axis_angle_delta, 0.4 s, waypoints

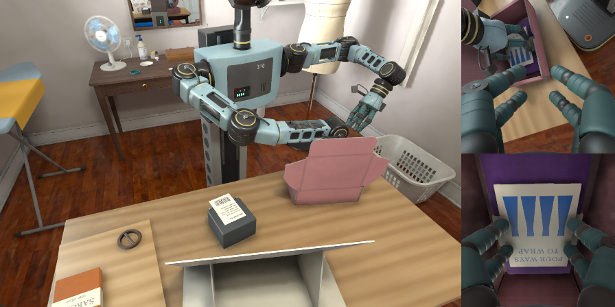R 437 128 829, 0 -1 -100, 91 -42 0, 66, tips 19 -41 131, 19 41 131, -19 41 131, -19 -41 131. L 385 301 984, -1 -59 -81, -71 58 -41, 27, tips 19 22 131, 19 -22 131, -19 -22 131, -19 22 131. Base. Camera 944 -529 1520, -71 38 -60, 48 88 -2

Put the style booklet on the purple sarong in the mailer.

right position: 0.0 -0.2 -0.1; rotation: 0.65 -0.76 0.06 0.1; gripper: 5.1; thumb: 0.0 1.4 -0.1; index: 0.0 -2.4 -0.3; middle: 0.0 -2.5 -0.4; ring: 0.0 2.5 -0.4
left position: 0.0 0.0 0.0; gripper: 2.7; thumb: 0.0 0.1 0.0; index: 0.0 0.0 0.0; middle: 0.0 0.0 0.0; ring: 0.0 0.0 -0.1
base: 0.0 0.0 0.0
